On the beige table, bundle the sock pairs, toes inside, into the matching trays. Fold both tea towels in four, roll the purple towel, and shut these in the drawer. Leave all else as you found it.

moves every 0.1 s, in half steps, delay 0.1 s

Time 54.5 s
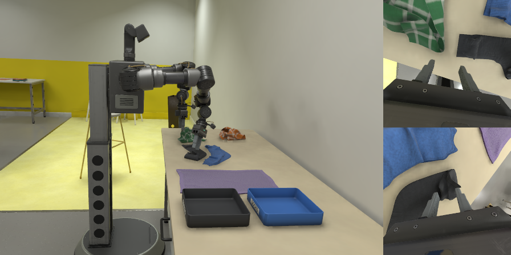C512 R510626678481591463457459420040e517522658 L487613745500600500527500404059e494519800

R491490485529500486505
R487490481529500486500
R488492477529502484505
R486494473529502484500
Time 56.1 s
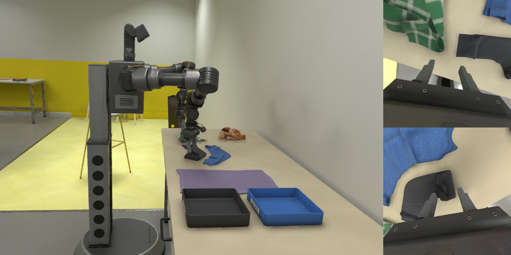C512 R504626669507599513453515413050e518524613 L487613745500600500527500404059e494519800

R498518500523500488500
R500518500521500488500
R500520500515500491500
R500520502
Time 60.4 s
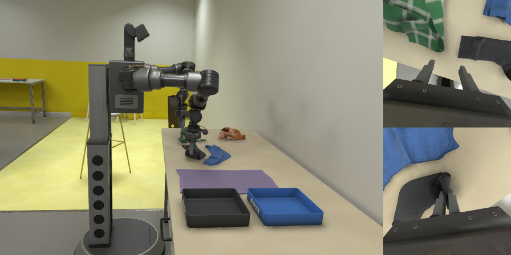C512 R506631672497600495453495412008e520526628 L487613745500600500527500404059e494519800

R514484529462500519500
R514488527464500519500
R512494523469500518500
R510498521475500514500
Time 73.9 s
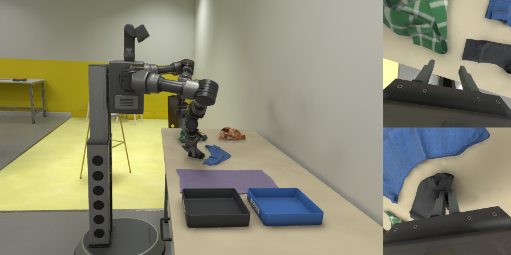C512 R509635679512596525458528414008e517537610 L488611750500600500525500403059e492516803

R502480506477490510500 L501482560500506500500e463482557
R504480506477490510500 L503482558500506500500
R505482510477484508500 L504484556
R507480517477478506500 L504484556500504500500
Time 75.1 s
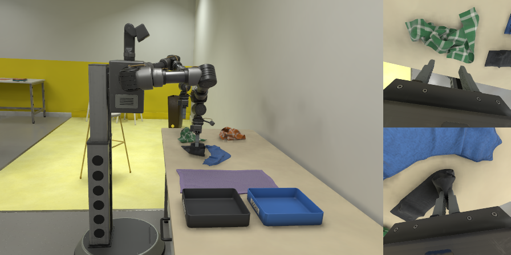C512 R512626690499599484496484401008e518520651 L489601784500600500515500401059e466509834

R498504526482476497500 L501488534500502500500e470492520
R498506524484476497500 L499494514
R496508524484474497500
R496512524484474497500
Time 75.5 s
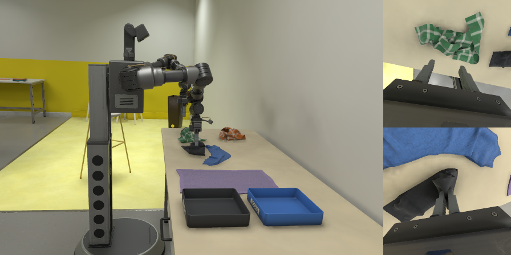C512 R512626696505596473511472405008e513520667 L489599791500600500514500401059e459507838

R494514526482474497500
R492518525482476497500
R492520525484476497500
R492522523486478497507e472542548
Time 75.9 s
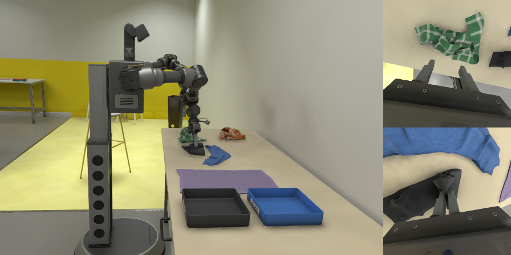C512 R511629700512592463526461412008e507523680 L490599790500600500514500401059e460507838

R493514515490484499500e484536529
R496506506496492500522e495520510
R500498500
R500494498502500500510
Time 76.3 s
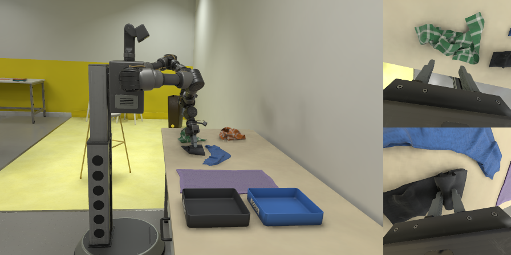C512 R510632703516590460534456417029e503529687 L490599790500600500514500401059e460508838

R498486500508500503500
R500476500516500505503
R502470500521500508500
R500472496523500510500
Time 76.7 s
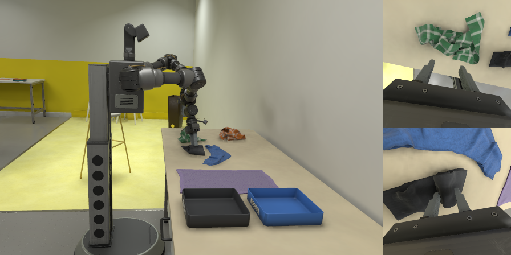C512 R509628703515593466535463414036e506526683 L490599791500600500514500401059e460507838

R500474496523500510500
R500478496523502510507 L500500500
R502480496521502510500
R503484492521500510504
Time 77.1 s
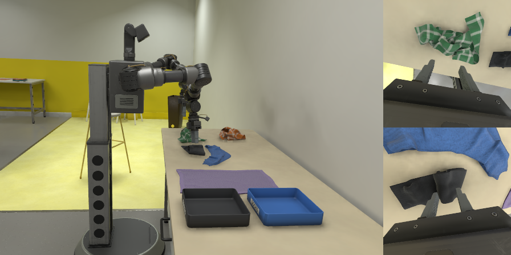C512 R510624703508598480536479409043e512520670 L490599790500600500514500401059e460507838

R503486490521500508500
R505488486521500508504
R505488486521500508500
R505488484521500510505
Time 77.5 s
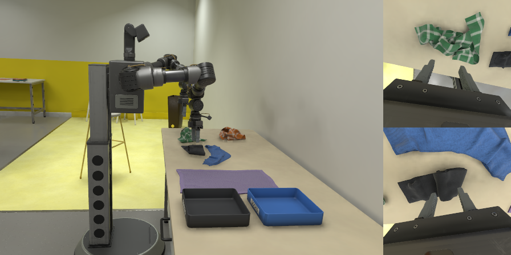C512 R510621701503600495537494407051e517518656 L490599790500600500514500401059e460507838

R505490484521500510500
R508492481521500510504
R510494479521500508500
R508494479519500508500
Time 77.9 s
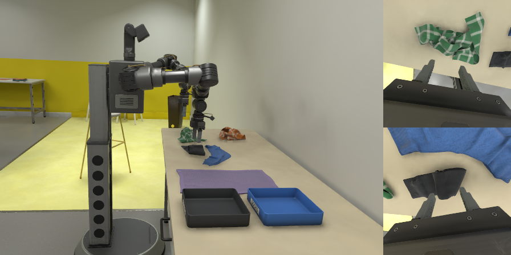C512 R512619698497600509537509408060e519519641 L490599790500600500514500401059e460507838

R505498486514500505500
hold
R500500500
hold
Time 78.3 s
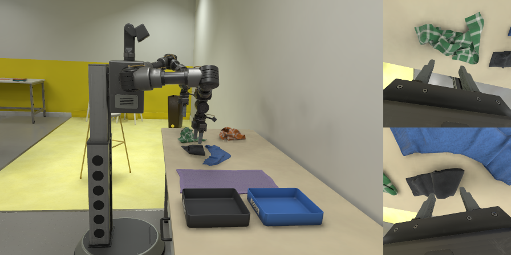C512 R513619695494598517537518409060e520520630 L490599790500600500514500401059e460507838

hold
R500510494504508502500
R501520492510518503500
R501528490514524503500
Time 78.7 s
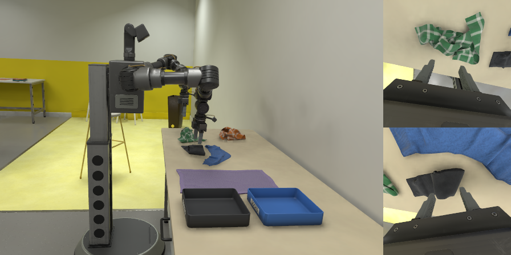C512 R513620695494598518534519408060e520521629 L490599791500600500514500401059e460507838

R503528492514524503500
R502526494512522503500
R502526496512522503500
R502526498512524501500e495530465
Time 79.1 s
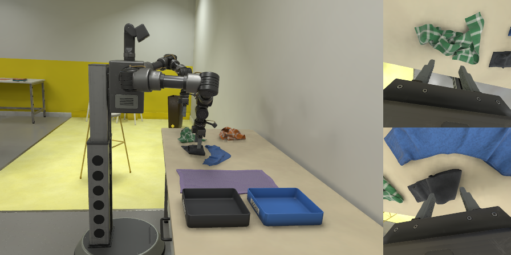C512 R513625693495596527519528406060e520528621 L490599790500600500514500401059e460507838

R502526498512522501500
R500524500508514503500
R500524502
R500524504
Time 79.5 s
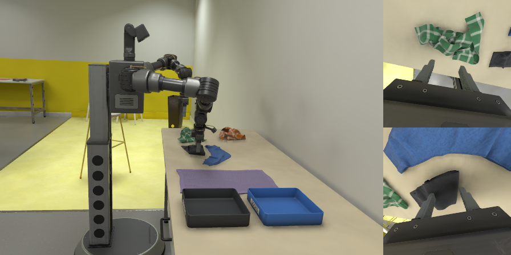C512 R514630693498594534507534406060e519534616 L490599790500600500514500401059e460507838

R500524504
R500522506500500498500
R498522506500500498493
R500514504
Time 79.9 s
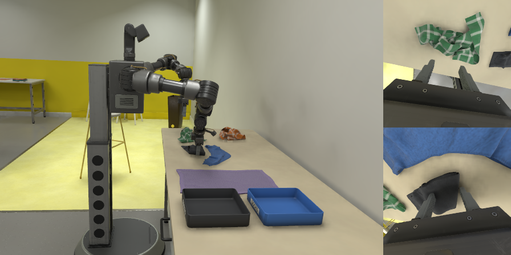C512 R513635694498594534507534406060e518538616 L490599790500600500514500401059e460507838

R500508502500500500487
R500502502
R498502504500500500492
hold
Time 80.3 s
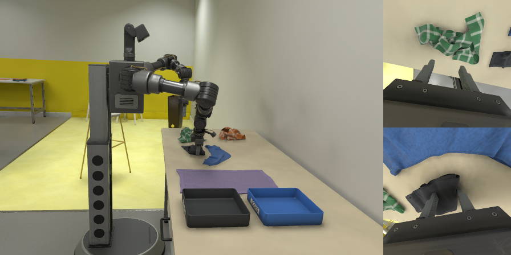C512 R513636695498594534507534406040e518540617 L490599790500600500514500401059e460507838

R500502502500500500495
R500502502
R500504502500500500494
hold
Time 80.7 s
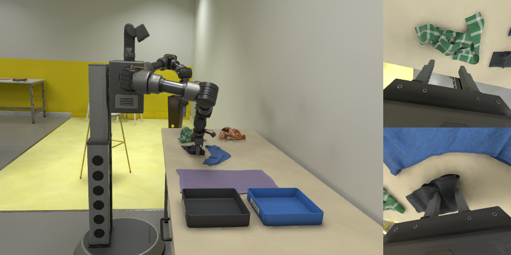C512 R513636695498594534507534406028e518540618 L490599790500600500514500401059e460507838

R500502502500500500494
R500502502
R500502502500500500494
R500504502
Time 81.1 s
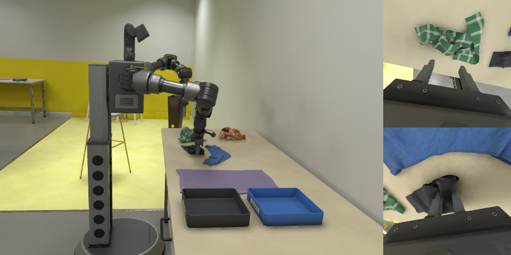C512 R513637696498594534507534406017e518540618 L490599790500600500514500401059e460507838

R500504502500500500492
R500504502500500500492
R500502500500500500495
R500502500500500500495
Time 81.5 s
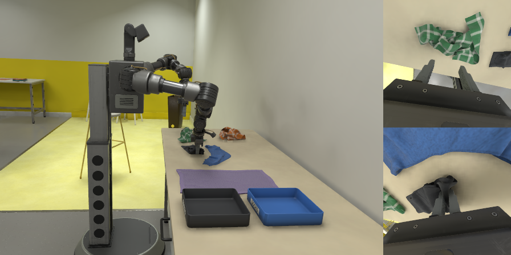C512 R513637696498594535507535406008e518541618 L490599790500600500514500401059e460507838

hold
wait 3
R498496500492498499500
R498486502484494499500
R498480506480492498500
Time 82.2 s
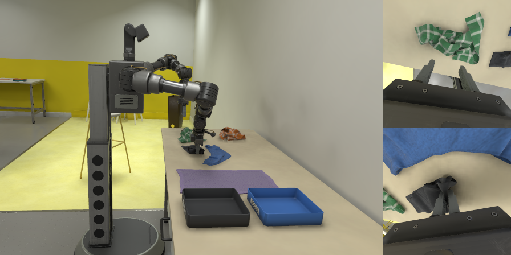C512 R513636696498595533507533406008e518540619 L490599790500600500514500401059e460507838

R497480508480492498500
R495480508482494499500
R495480510482494499500
R493480513482492499500
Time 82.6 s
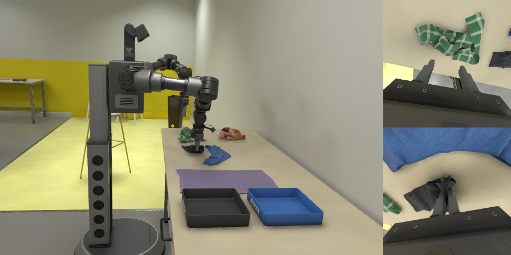C512 R512632698498598520512521403008e520534629 L490599791500600500514500401059e460507838

R493480517482488497500
R490480521484486497500
R490480525484486497500
R488480529484488497500e490472573
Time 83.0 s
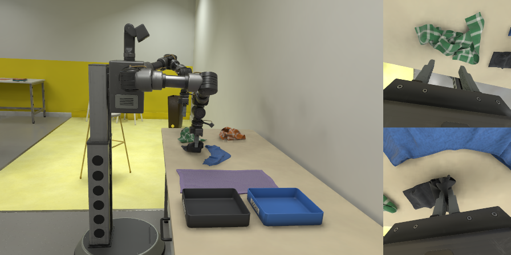C512 R511628701498600509520509402008e520529641 L490599790500600500514500401059e460507838

R486482529482488497500e486472581
R488488529484486495500
R488492529484486495500
R488498525486488495500
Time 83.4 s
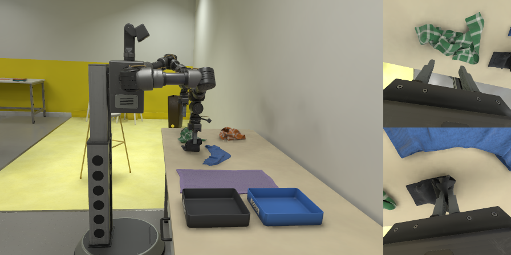C512 R508625707501600499528499404008e517524655 L490599790500600500514500401059e460507838

R488498525486488495500
R488504525486490495500
R488506527488490495500
R486510525488490495500
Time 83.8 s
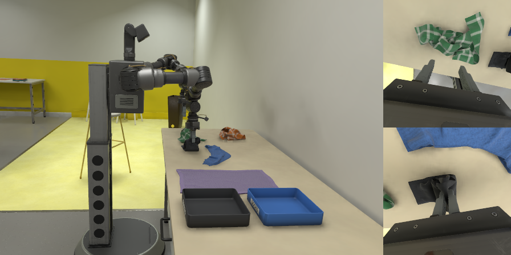C512 R506626712505599490535489407008e513523668 L490599790500600500514500401059e460507838

R486510523488488495500
R486514523488488495500
R486518525488490495500
R486522525488490495500
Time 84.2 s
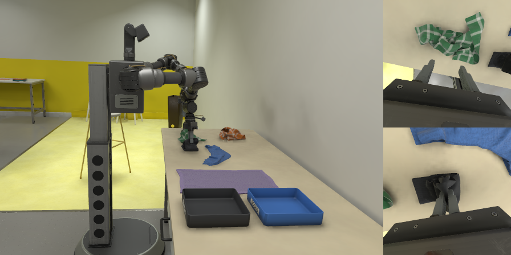C512 R504628717509598483541481411008e508525678 L490599790500600500514500401059e460507838

R488522521488490495509e470532548
R491516515e482530525
R495506510496498498520e493522509
R498500504500500500500e498512502 Le500504498
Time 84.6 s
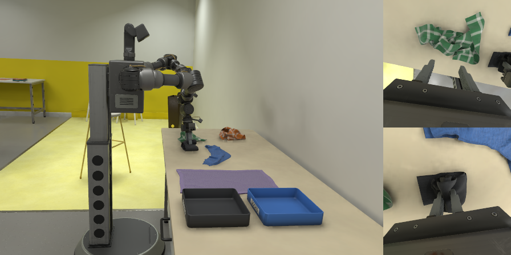C512 R501632721512597477545474415024e503530687 L490599791500600500514500401059e460507838

R498496504502500500505e502506498
R500484504506500502500e509490483
R498480502512500505500e522486472
R500470500513500507500e527482458
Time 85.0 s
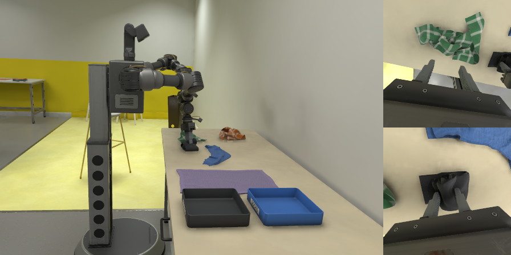C512 R501630722511597479545477414036e503531687 L490599790500600500514500401059e460508838

R500468498515500509504e530480452
R500472498515500509500
R500476498517500509505
R500480496519502510500
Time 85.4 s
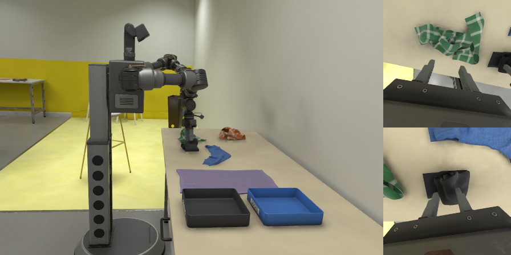C512 R501624721506599490546488412045e509527678 L490599790500600500514500401059e460507838

R503480492521504510505
R505482486523504512500
R507484483523504512505
R510486479523506512500
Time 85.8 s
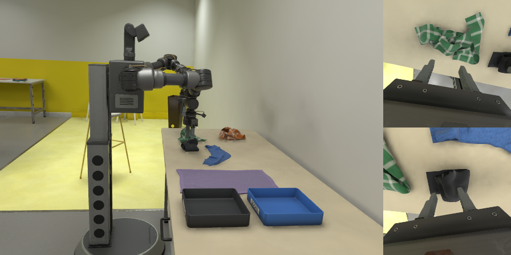C512 R502621720499600504545504411055e514526665 L490599790500600500514500401059e460508838

R510486475523506512505
R510490471523506512500
R510492469521504510500
R508494479515502507500
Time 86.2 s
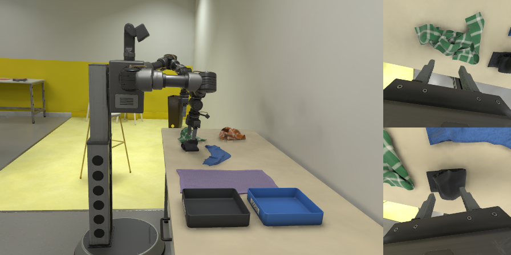C512 R504618715492598519540521411060e519528648 L490599790500600500514500401059e460508838

hold
R500500500
hold
hold
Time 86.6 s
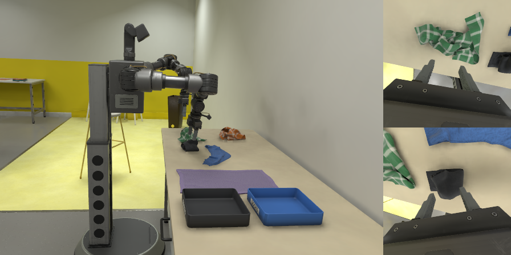C512 R505618713489596524539526412060e520530639 L490599790500600500514500401059e460508838

hold
hold
hold
hold
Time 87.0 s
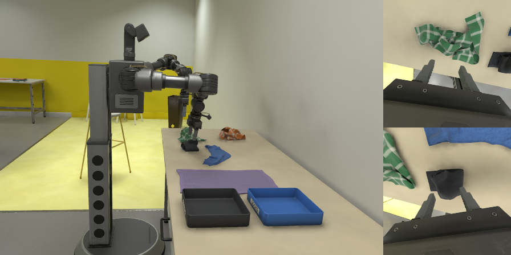C512 R505618713489596524539526412060e520530639 L490599790500600500514500401059e460508838

R508494475496510498497 L503504482
R518488449492518497500 L507508464
R525484432492524497500 L510510447
R525488432492522499495 L511510443
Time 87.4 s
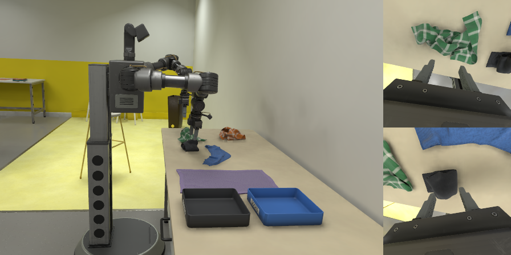C512 R507616707492597522533523408057e520528636 L491600787500600500514500401059e463508836

R525490436490524499500e499476460 L511512441
R523492440490524497500 L511514443
R522492444490522497500 L511514441
R523496442492522497497 L513514437e551502444
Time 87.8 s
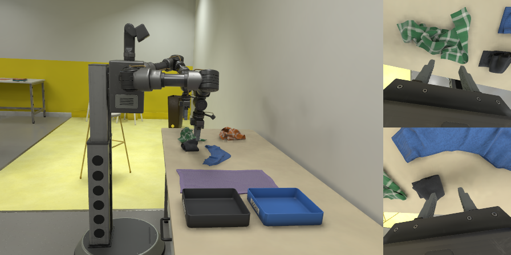C512 R512614695497598517518517403052e520525627 L493603775500600500514500401059e472509828

R523498442492524499500 L514516427500498500500e555502434
R521502441494524500500 L514516423500496500500
R522502446496524502500 L515516415500494500500
R520506445496526502497 L517518413500494500500
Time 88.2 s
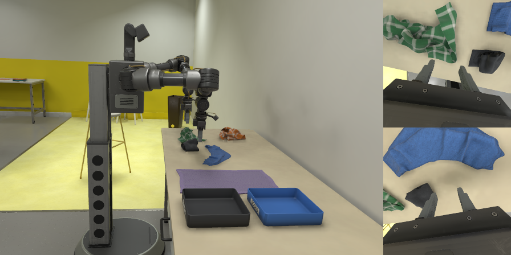C512 R516614684500599513503513401049e519523620 L496606761500600500516500401059e483509816

R520508445496526502500 L519518407500494500500
R520510445496526500500 L520518405498494500500
R520512447496524500500 L518520405498494500500
R518514451496524500500 L517522409500494500500e535516410
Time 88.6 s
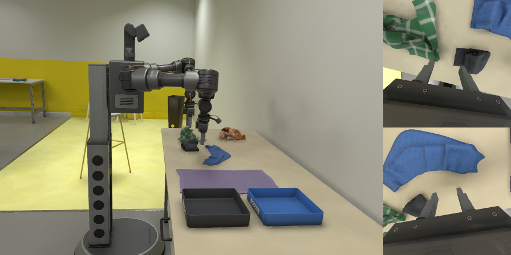C512 R520616673501599511485511402046e518524611 L499609743500600500520500402059e493513799

R518516453496524502500 L515524417500494498500
R518518451496526502497 L514524423502494500500
R520520451496526500500e490508469 L510526431508494501500
R518522451496524500497e490508473 L509528437516496503500
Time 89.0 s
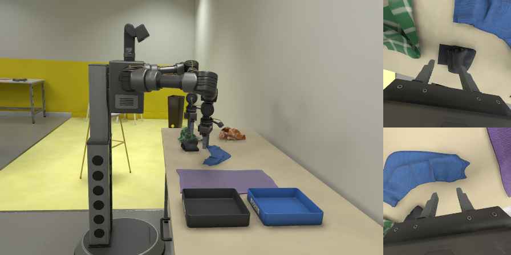C512 R524619664502600508469508405043e516526604 L502614727499600501524501403059e499517782

R518524453496524500500e494510477 L507534440520498506500e510502370
R517524457496524502500 L509534441522498506500e504500370
R510518473498516500500 L508536446522498506500e496514373
L506536454522498506500
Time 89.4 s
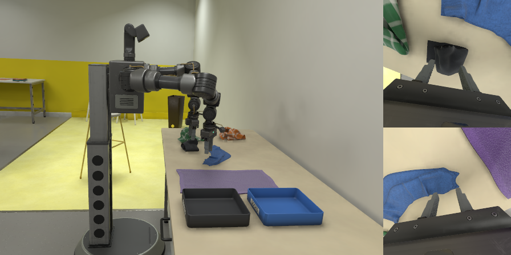C512 R527624655502600505454505411042e514528599 L504620715496599515525515404059e502518759

L502536470524498506500
L501534482522498504500
L499532492
L500530496
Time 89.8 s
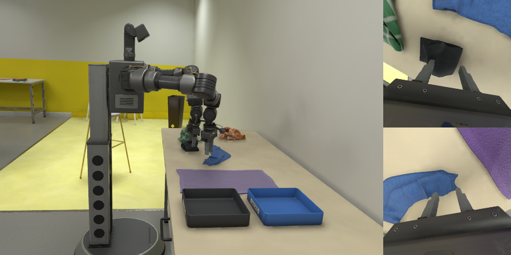C512 R528624655503600505453506412042e514528598 L505627709492595529526530408059e500525739

L500530502
L500530504500500500500
L498528506
L498526506500500500493
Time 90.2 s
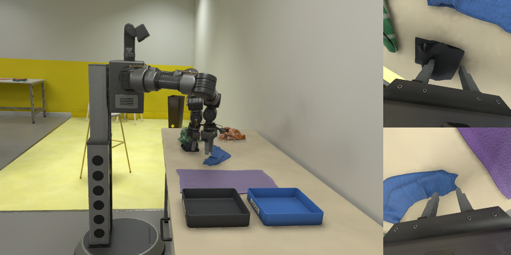C512 R528624655503600505453505412042e514528598 L505633710491595530526531408059e499530736

L500516504
L500510504500500500487
L500504504
R500500500 L498504504500500500492
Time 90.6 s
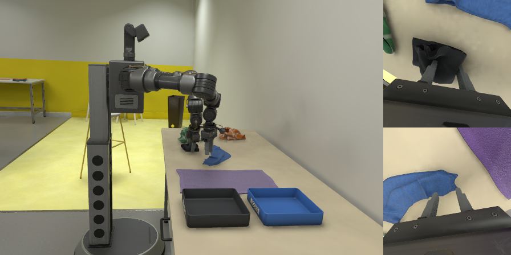C512 R528624655503600505453506412042e514528598 L504636710491595530526531409047e499533736

hold
L500504502498500500495
L500504504
L500504504498500500493
